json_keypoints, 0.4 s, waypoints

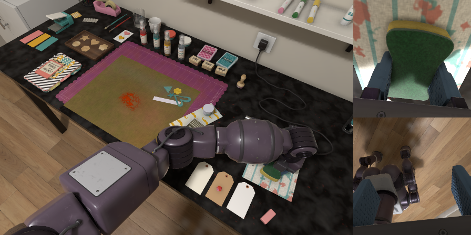R 530 -306 304, 0 0 -100, 0 -100 0, 94. L 885 380 30, 1 0 -100, 67 -75 0, 46. Camera 486 187 726, 12 54 -83, 98 -20 1
{"right": {"points": [530.4, -305.8, 423.8, 530.3, -248.7, 303.8, 530.4, -362.7, 303.8]}, "left": {"points": [884.7, 379.3, 150.4, 907.3, 355.0, 30.4, 863.4, 404.2, 30.3]}}

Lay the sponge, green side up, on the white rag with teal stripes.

{"left": {"points": [884.7, 379.3, 147.5, 919.6, 341.1, 27.6, 851.0, 417.9, 27.4]}}
